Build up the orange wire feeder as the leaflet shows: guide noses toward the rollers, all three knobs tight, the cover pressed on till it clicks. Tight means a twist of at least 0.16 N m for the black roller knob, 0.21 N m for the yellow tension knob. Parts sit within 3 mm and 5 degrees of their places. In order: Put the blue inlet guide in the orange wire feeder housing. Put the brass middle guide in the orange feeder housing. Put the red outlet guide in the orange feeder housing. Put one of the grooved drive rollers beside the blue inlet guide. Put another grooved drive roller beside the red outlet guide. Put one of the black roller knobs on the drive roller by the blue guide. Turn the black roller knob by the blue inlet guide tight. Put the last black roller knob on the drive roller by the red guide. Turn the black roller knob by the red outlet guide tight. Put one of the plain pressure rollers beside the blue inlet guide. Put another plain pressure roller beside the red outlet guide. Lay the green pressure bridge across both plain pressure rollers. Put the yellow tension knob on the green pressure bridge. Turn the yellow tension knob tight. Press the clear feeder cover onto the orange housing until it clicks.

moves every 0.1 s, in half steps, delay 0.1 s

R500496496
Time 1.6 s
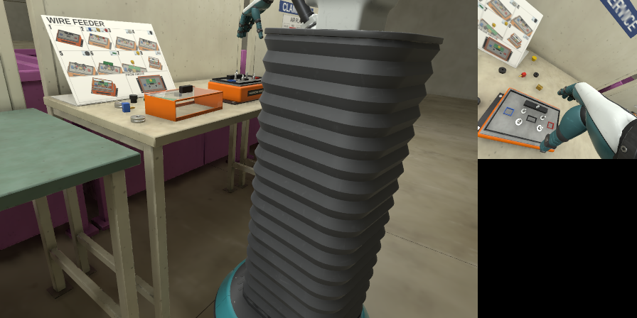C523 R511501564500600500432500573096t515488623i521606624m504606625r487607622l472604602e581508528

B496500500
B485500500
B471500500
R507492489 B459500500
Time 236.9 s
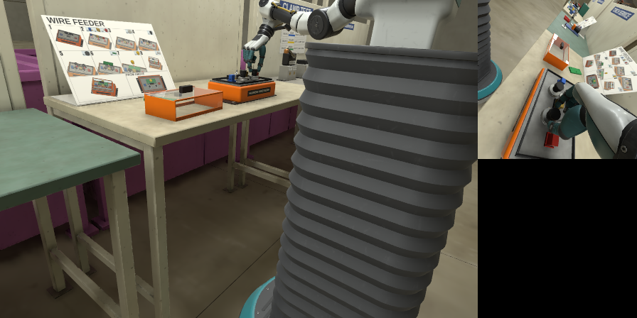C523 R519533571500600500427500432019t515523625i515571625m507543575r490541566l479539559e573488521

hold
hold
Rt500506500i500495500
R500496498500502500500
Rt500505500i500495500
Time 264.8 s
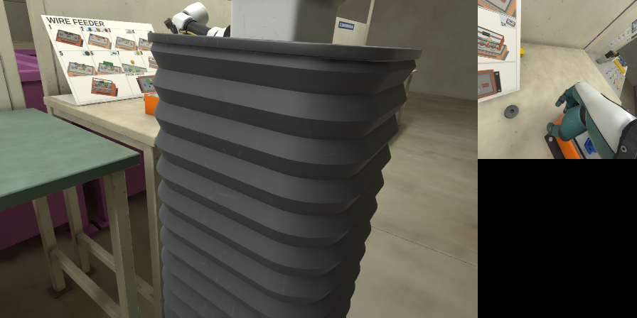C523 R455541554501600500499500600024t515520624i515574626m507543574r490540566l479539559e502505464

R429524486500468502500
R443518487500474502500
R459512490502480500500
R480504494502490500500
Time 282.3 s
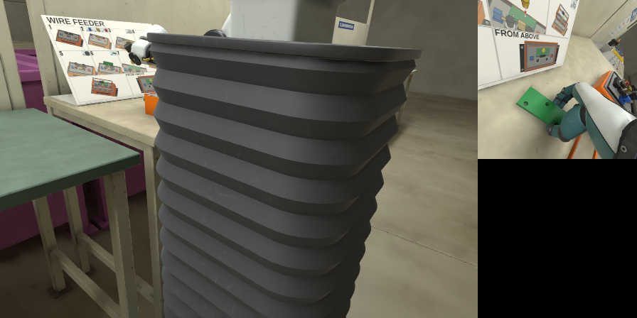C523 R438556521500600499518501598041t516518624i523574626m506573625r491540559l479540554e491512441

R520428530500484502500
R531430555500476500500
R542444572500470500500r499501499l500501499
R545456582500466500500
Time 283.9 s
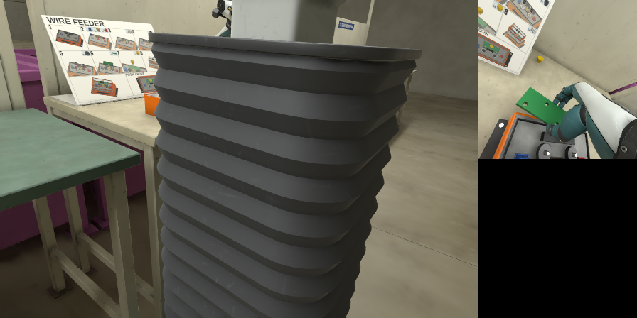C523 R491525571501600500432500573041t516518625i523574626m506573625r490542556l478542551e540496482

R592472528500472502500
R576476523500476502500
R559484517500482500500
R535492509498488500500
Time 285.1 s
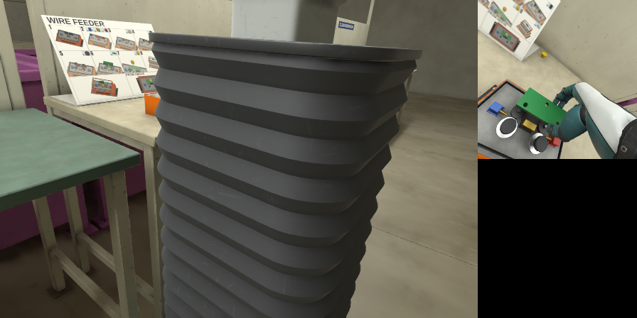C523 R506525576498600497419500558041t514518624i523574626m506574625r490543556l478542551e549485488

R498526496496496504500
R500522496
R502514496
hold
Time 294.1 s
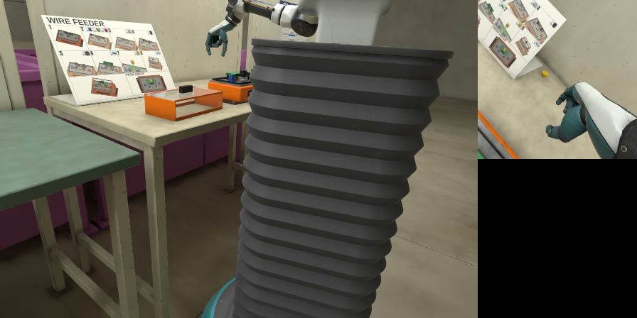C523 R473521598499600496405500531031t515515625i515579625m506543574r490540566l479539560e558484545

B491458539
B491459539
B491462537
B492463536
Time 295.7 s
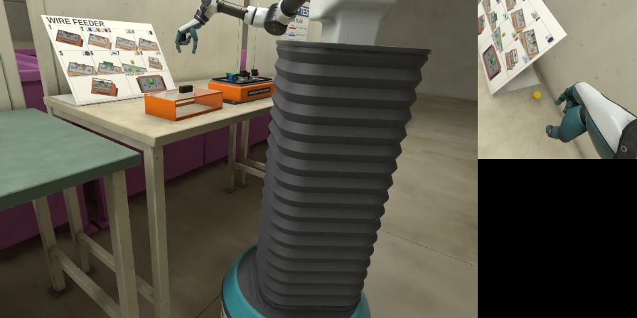C523 R442521610500600496400500502031t515515625i515579625m506543574r490540566l479539560e540484583

R487512491502506500500
R469530485502512500500
R448552473502520500500
R433562466504524500500
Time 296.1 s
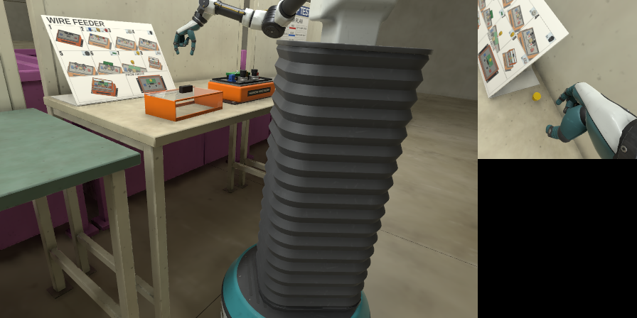C523 R437525608500600497400500508031t515515625i515579625m506543574r490540566l479539560e532491576

R427566462504526498500
R431562462504526498500
R445550467504520500500
R462534477506514501500
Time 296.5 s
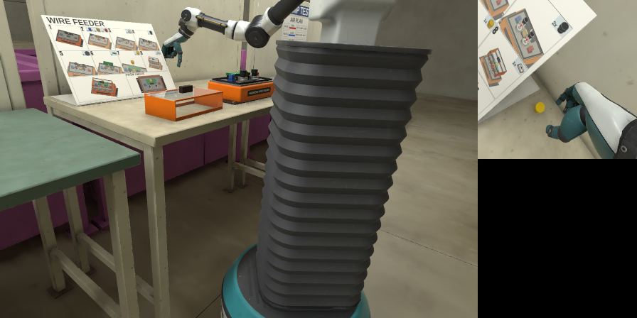C523 R421541601500600498404501527031t515515625i515579625m506543574r490540566l479539560e516498559

R483516488504508500500
R496504496
hold
hold
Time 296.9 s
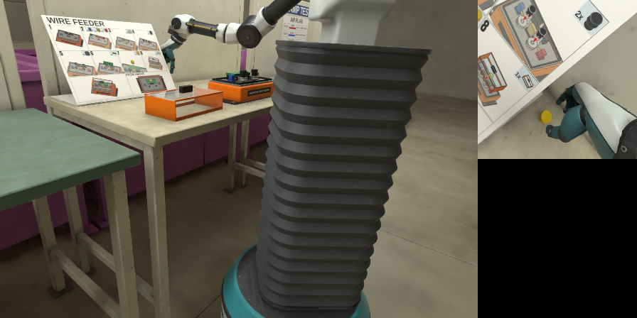C523 R419543600500600500405500530031t515515625i515579625m506543574r490540566l479539560e513498556

hold
R502516496
R500534496
R502544496
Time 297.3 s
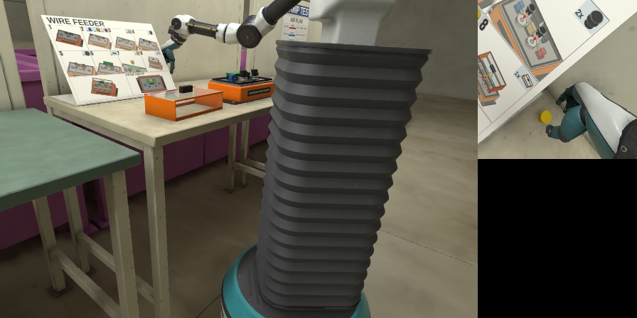C523 R419546599500600500405500530031t515515625i515579625m506543574r490540566l479539560e512498554

R502540498
R502534498
R502522498
R502510496
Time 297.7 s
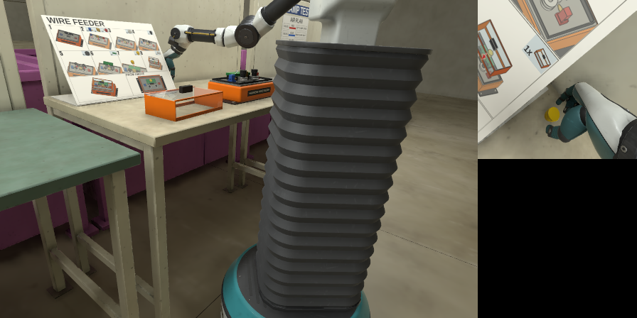C523 R418555600500600500405500530031t515515625i515579625m506543574r490540566l479539560e510498552

hold
hold
hold
Rt500507500i500495500
hold
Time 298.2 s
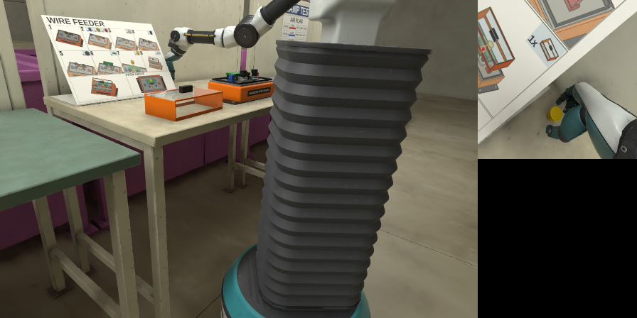C523 R418556599500600500405500530031t515515625i515579625m506543574r490540566l479539560e510498552

Rt500506500i500495500
Rt500505500i500495500
Rt500505500i500495500
Rt500505500i500495500
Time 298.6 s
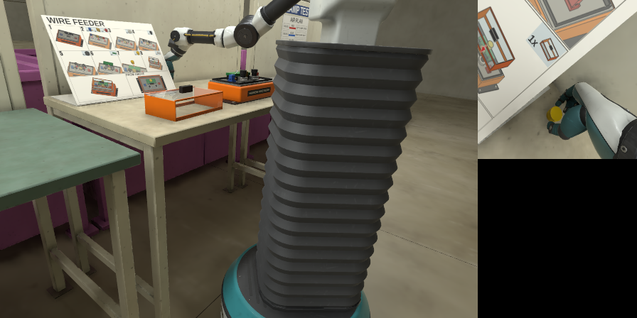C523 R418556599500600500405500530019t515524625i515572625m506543574r490540566l479539560e510498552

Rt500505500i500495500
Rt500501500i500499500
Rt501507498i501493498m500500499r500500499l500500499
Rt501514496i501487497m500500497r500500497l500500497
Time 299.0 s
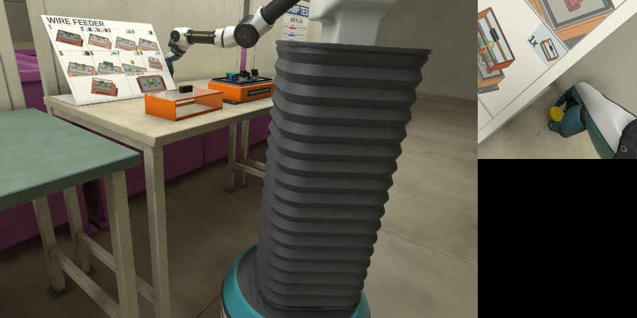C523 R418556599500600500405500530014t515527625i516569625m506543574r490540565l479539559e510498552

Rt501518494i502483495l501500497
Rt501517495m500500497r500500497l501501497
Rt501517495i502483495m500500497r500500497l501501497
Rm500500497r500500497
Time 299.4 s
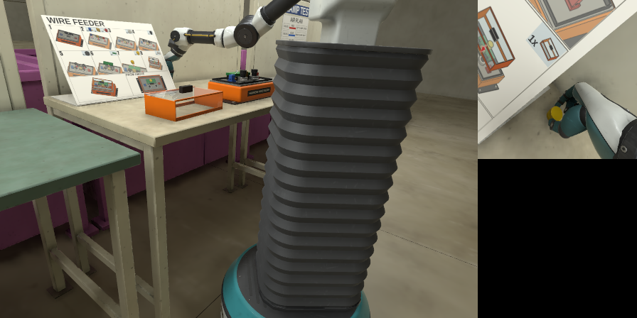C523 R418556599500600500405500530013t515528624i515568625m506544570r490540562l479540556e510498552

R504482496m500500497r500500497l500500498
R504458496
R512438497502492500500m500500497r500501497l500500498
R525424494500478500500
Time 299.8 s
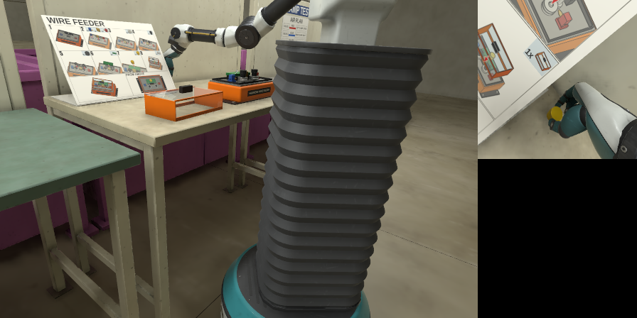C523 R419549599500600501404500528013t515528624i515568625m506544567r491540559l479540553e513499554

R539426491500466500500m500500497l500501498
R543438488500460500500r499501499
R545452486500460500500
R543458486498460500500m500501499r499501499l500501499
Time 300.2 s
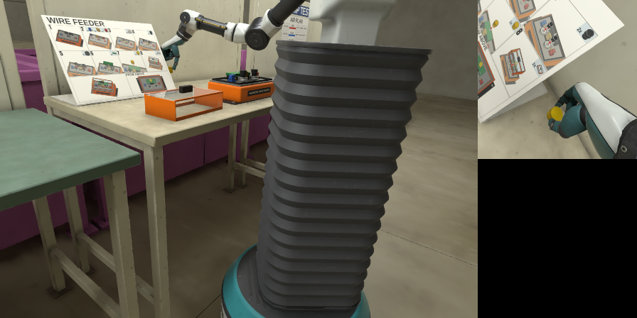C523 R428536597500600502400500500013t515528624i515568625m507544564r490542557l478541551e524498565

R541462488498460500500
R543462488498458500500
R543464488498460500500
R543464488498460500500
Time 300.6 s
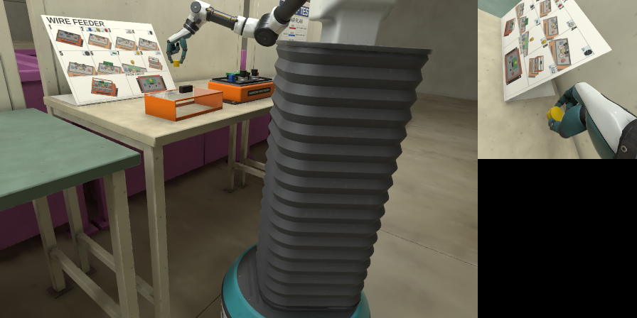C523 R436529595499600501404500471013t515528624i515568625m506545563r490542556l478542551e532493574

R543464490498460500500
R543464490498460500500
R541464488498462500500
R541466488500462500500
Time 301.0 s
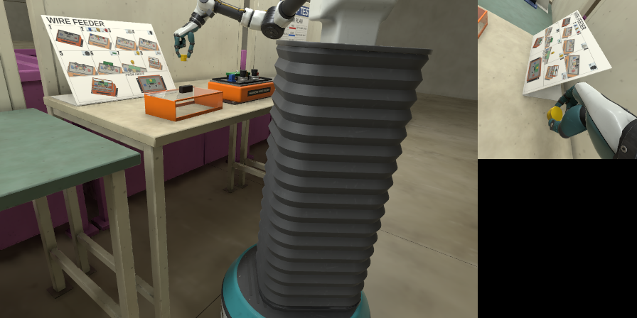C523 R445523592499600500416500446013t515528624i515568625m506545563r490542556l478542551e538486581

R535470491500466500500
R529476492498474500500
R519482494498484500500
hold
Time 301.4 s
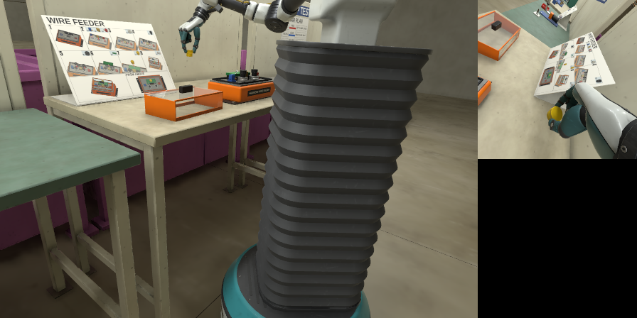C523 R449519591499600500426500433013t515528624i515568625m506545563r490542556l478542551e541480585

hold
hold
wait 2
R500498498
hold
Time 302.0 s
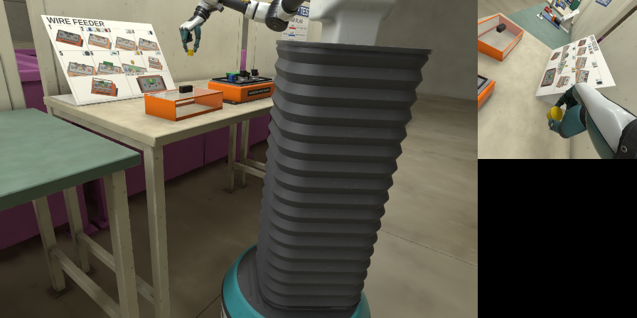C523 R449519591499600500426500433013t515528624i515568625m506545563r490542556l478542551e541480585

hold
hold
B497500500
B489500500
B477500500
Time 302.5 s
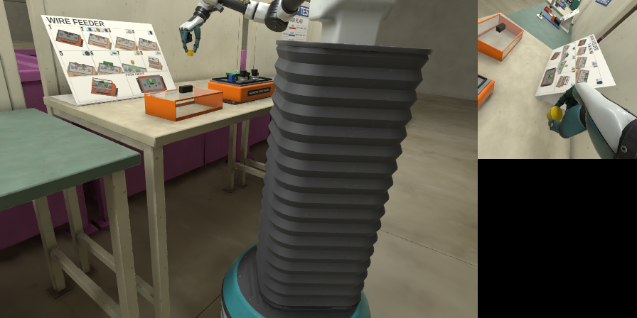C523 R450519592500600500426500433013t515528624i515568625m506545563r490542556l478542551e542481585

B465501500
B455501500
B447501499
B440501499
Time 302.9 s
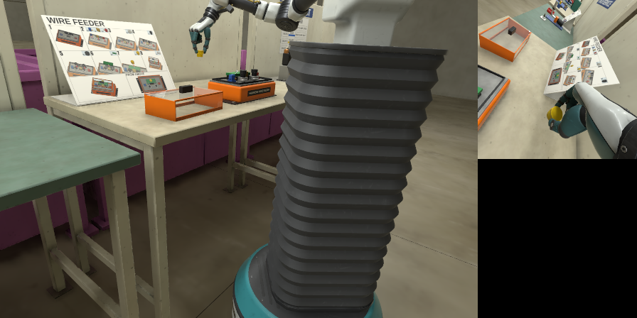C523 R466519592499600500426500433013t515528624i515568625m506545563r490542556l478542551e562479586

B436502500
B436502500
B437502499
B440501499
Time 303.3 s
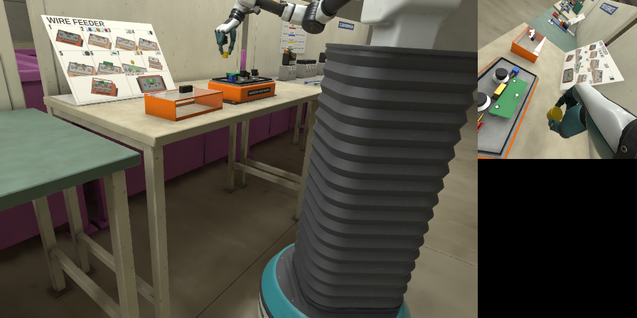C523 R498519592499600500426499433013t515528624i515568625m506545563r490542556l478542551e589481585

B445501499
B453501499
Rt500516495i503482495r500501500 B463501500
B474501500
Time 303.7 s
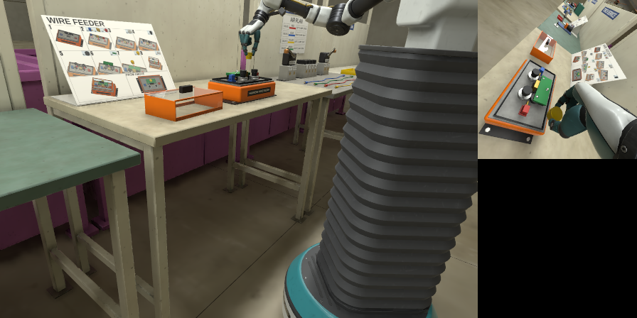C523 R518519593499600500426499433013t515528624i515568625m506545563r490542556l478542551e610481586

B486501500
hold
hold
Rt502512497i502488497m500501499
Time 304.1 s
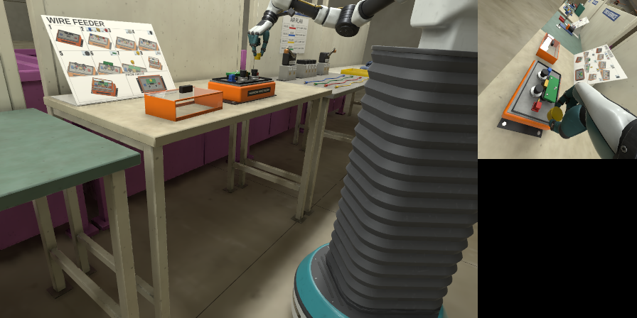C523 R522519593499600500426499433013t513528624i515568625m506545563r490543556l478542551e613481585

Rt502507499i501493499
hold
Ri501492498m500499501
Rl500500501
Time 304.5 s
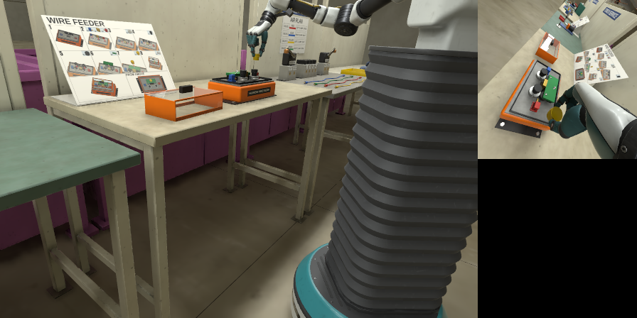C523 R522519593499600500426500433015t514527624i515568626m506546562r490543556l478542551e613481586

hold
R500498498
hold
R500496496
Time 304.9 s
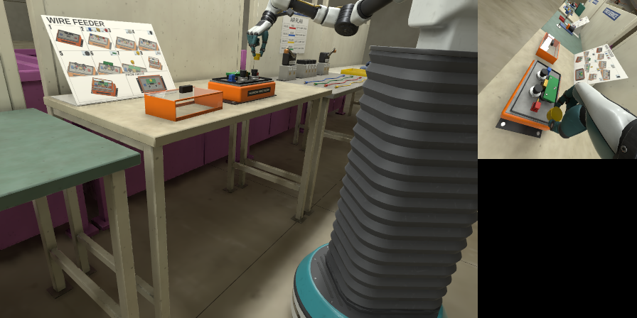C523 R522519593499600500426500433015t514527625i515568625m506544563r490543556l478542552e613481586

R487496483500494500500
R471496467500484500500
R450498448500476500500
R437498436502470498500t502509498
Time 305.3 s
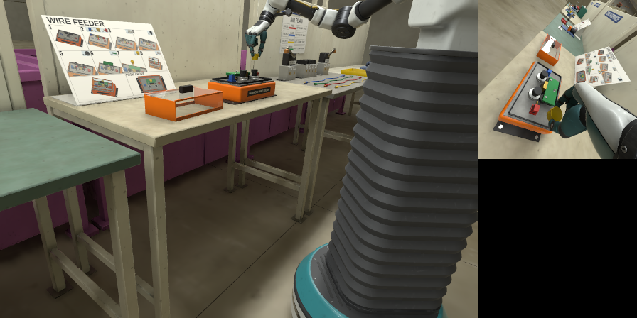C523 R517519587499600500432499426014t514527625i515568625m506544563r490543556l478542552e604486579

R432496430502468498500t502510498
R438494432500468500500t502512497i501490498l501500500
R453496446500474500500
R467496463500482500500t502513497i501488497
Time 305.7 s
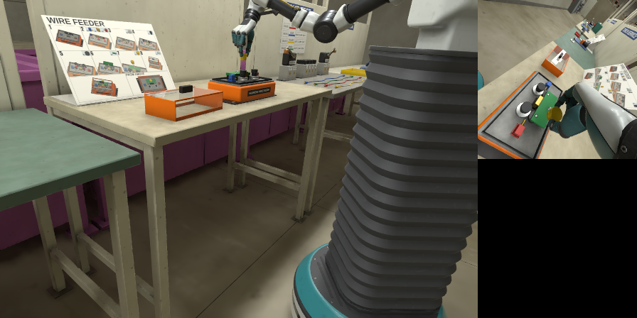C523 R504519575500600499448499414014t515527624i515568625m506544563r490543556l478542552e582487563

R486494481502492500500i502487497m500501499l500500499
hold
R504496498
Rt501510497i501490497
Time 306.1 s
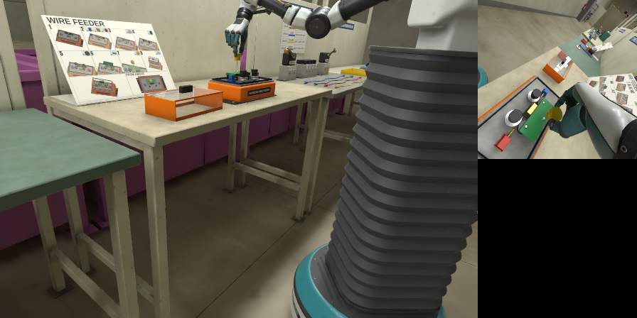C523 R501519572500600500453500412014t515528624i516568625m506545563r490543556l478542551e579486560

Rt501508498i500492498
Rm500500501l501500501
R502496496
hold
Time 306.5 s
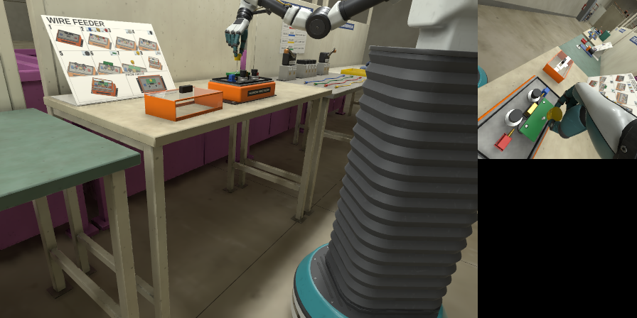C523 R501519572500600500453500412015t515527624i515568625m506545563r490543556l478542551e579486560

R504496496
hold
hold
hold
R502516496
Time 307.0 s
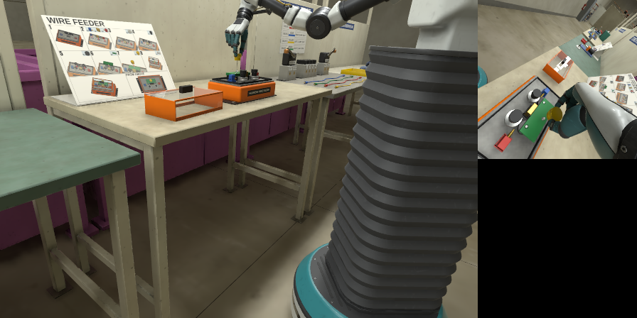C523 R501519572500600500453500412015t515527624i515568625m506545563r490543556l478542551e579486560

R502536496
R504540496
R504526498
R502510498
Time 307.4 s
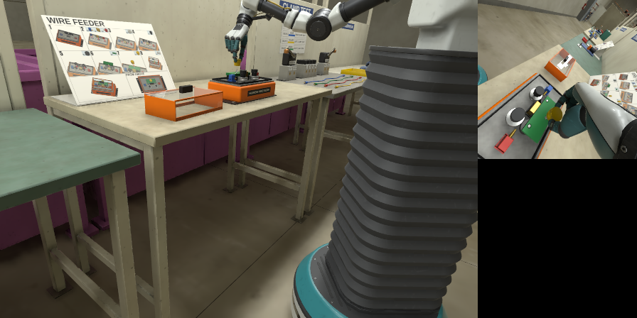C523 R501526572500600500453500412015t515527624i515568625m506545563r490543556l478542551e579488559

hold
hold
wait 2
R504498498
R502500498
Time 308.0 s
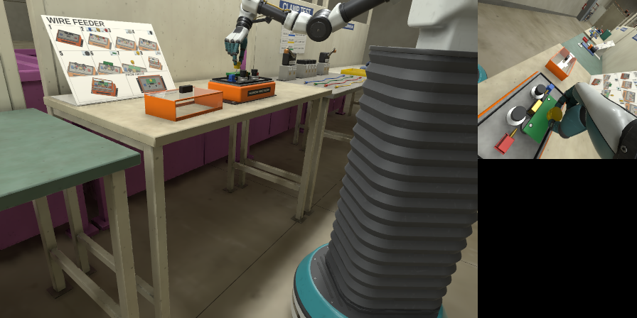C523 R501527572500600500453500412015t515527624i515568625m506545563r490543556l478542551e579488559

R502504498
R502504496
R504506496
R504504496
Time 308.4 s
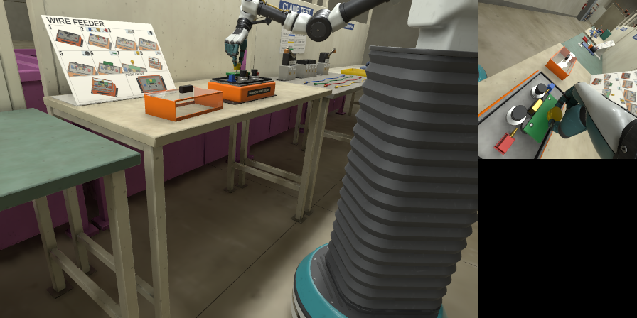C523 R501529572500600500453500412015t515527624i515568625m506545563r490543556l478542551e579489558

R504506498
R502504498
hold
Rt500509498i501491498
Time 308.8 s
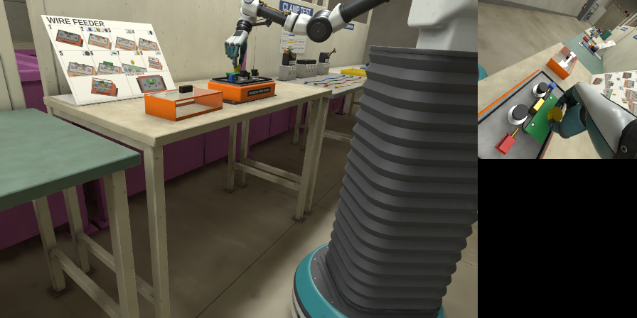C523 R501530572500600500453500412015t515527624i515568625m506545563r490543556l478542551e579489558

Rt500511498i501490498
Rt500513497i502488497
R502498498500504500500t501516496i503484496
R502498498500524500500t501519494i503481494
R502498498500548500500t502520494i503481494m500500499
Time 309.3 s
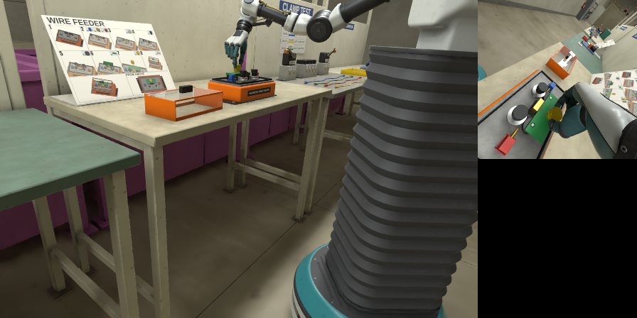C523 R501530572500600500444500417014t515528624i516567625m506545563r490543556l478542551e581490559

R504498498500574500500i502481494l500500499
R502498498500590500500t502520494
R502498498500598502500
R502498498500600502500
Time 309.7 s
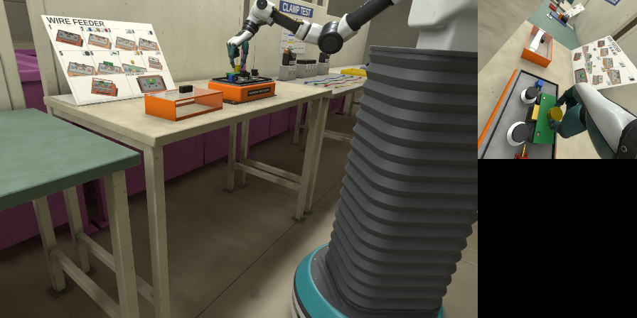C523 R501530572500600500409500458014t514528624i515568625m506545562r490543556l478542551e596501562

R502498498502602500500
R500498500502604500500
R502498500502610500500
R502498502502616500500
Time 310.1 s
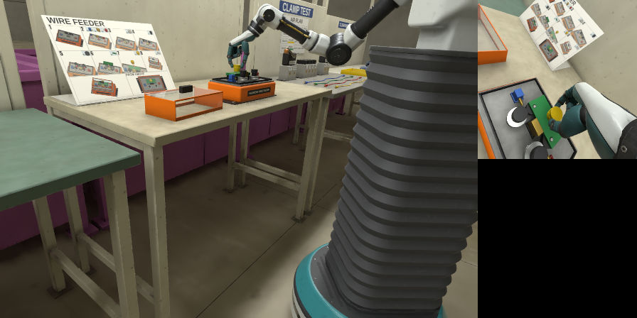C523 R500530571500600500405500530014t515528624i515568625m506545562r490543556l478542551e598511551

R502498502500622500500
R504496502502624498500
R504496502502624498500
R506496501502620498500
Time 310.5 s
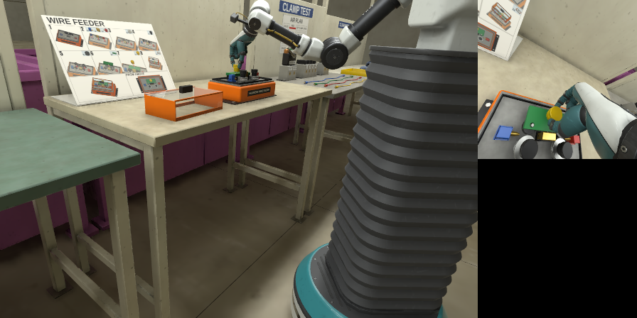C523 R500530572499600499472501596014t516528624i515567625m506545562r490543556l478542551e584510532

R506496501502610498500
R506496501502588498500
R506496499502562498500
R508496499500532498500
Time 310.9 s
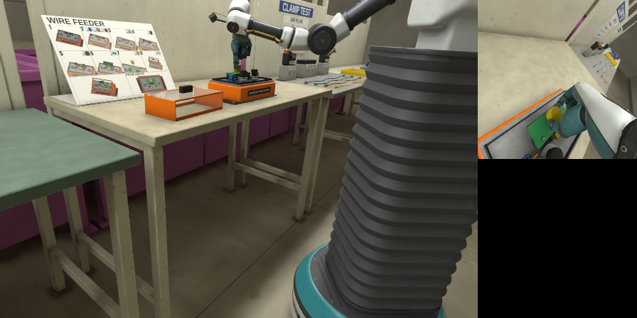C523 R500530572500600500525500597014t516527624i515567625m506545562r490543556l478542551e571498526

R508496499500512500500
R506496499500502500500
R506496499
Rt499521494
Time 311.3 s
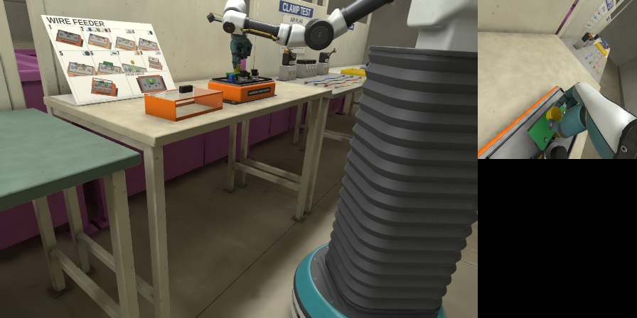C523 R500530572500600501530499595014t517527625i515567625m506545562r490543556l478542551e569497526

R504496498500500500500
hold
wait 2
Rt499515496i502487496
R508496499498492500500t500504499i501496499
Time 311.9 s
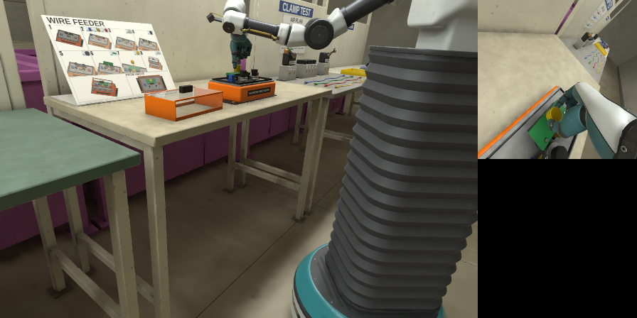C523 R500530572500600501531499595014t516527625i515567625m506545562r490543556l478542551e569496526

R508496499498472500500t500499500i500501500
R506496499500446500500t500497500i500503500
R504498498500414500500t498497500i499504500
R502496498500390500500
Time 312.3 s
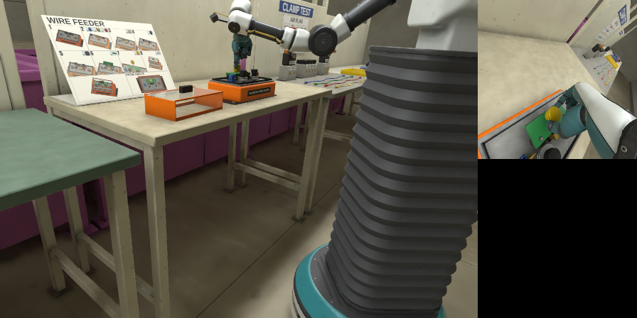C523 R501530572500600500496500600019t517523625i515570625m506545562r490543556l478542551e577505528

R502496498500378500500i500501500
R502496498500378502500t499498500m500499505r500499502l500498504
R500496498498376502500m500498507r500498506l500499503
R500494496498378502500i500501500m500498507r500499504l501498505
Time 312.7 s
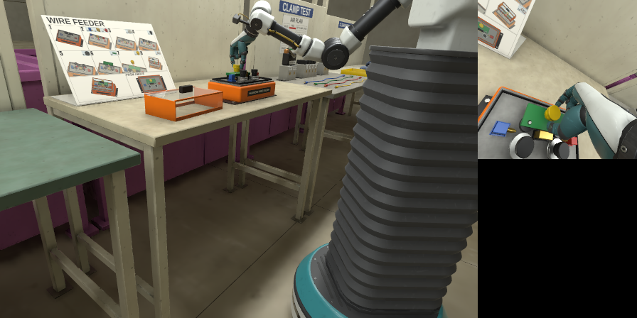C523 R501531573501600500416501554021t516521625i515571625m506544568r490541560l478541554e593512543

R501492494498384502500m500500506l501499503
R501492494500384502500m500500505r500500502
R501492494498390502500l500500502
R500492496498396502500r500500502
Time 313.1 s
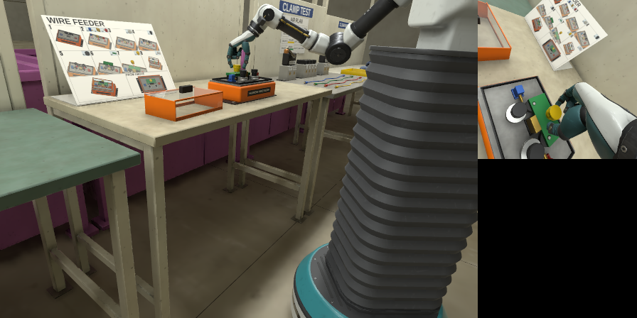C523 R501531572501600501403502478022t516521625i515572625m506543574r490541563l478539557e598505559

R502492496498400502500r500500502l500500502
R502492498498400502500r500500502
R500492496496406502500r500500502l501500501
R501492494496424502500l501500501
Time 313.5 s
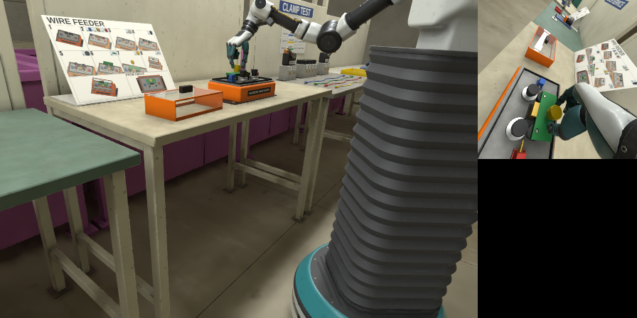C523 R501530573501600501433501426022t516521625i515573625m506543574r490541565l478539559e587494561

R503494494498446502500r500499501
R504494498500472502500r500499501
R504494498502490500500
hold
